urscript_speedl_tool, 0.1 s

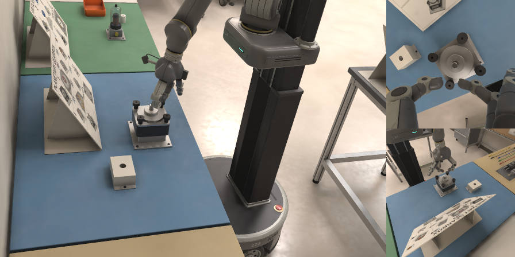R -8 888 1323, -16 98 -13, 32 17 93, 30, tips 0 -28 158, 30 123 159, 0 25 160, -30 125 157. Base. Camera 1044, 7 59 80, 99 -12 0

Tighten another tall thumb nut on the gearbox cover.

speedl(in_tool([-0.032, -0.013, -0.001, -0.16, -0.13, -0.07]), a=5)
rq_move(205)
set_thumb([0.000, 0.000, 0.000])
set_index([0.000, 0.000, 0.000])
set_middle([0.000, 0.000, 0.000])
set_ring([0.000, 0.000, 0.000])
set_base([0.000, 0.000, 0.00])
